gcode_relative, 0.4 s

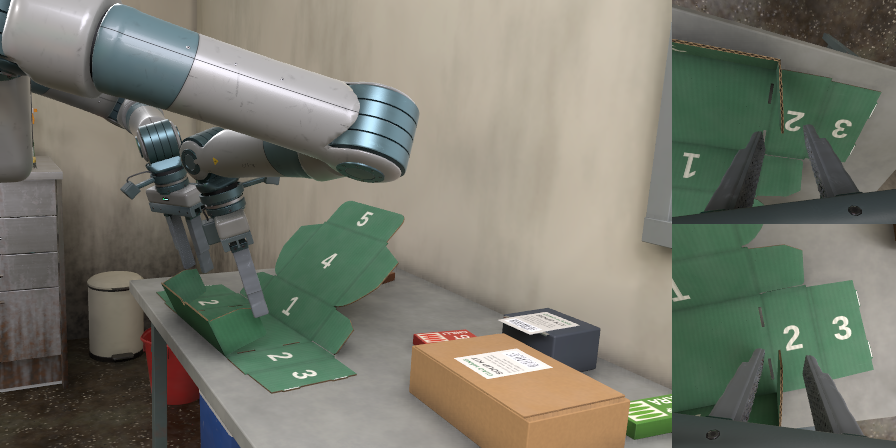R 455 -131 96, 31 -7 -95, -36 -93 -5, 46. L 466 152 96, 31 4 -95, -28 96 -5, 46. Base. Camera -39 -1078 434, 55 81 -19, 83 -56 4

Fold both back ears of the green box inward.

T1 G91 G1 X45.6 Y-41.1 Z24.7 A10.4 B19.7 C-26.8 S45.7
T2 G91 G1 X49.3 Y36.6 Z24.3 A-8.6 B20.2 C26.9 S45.9
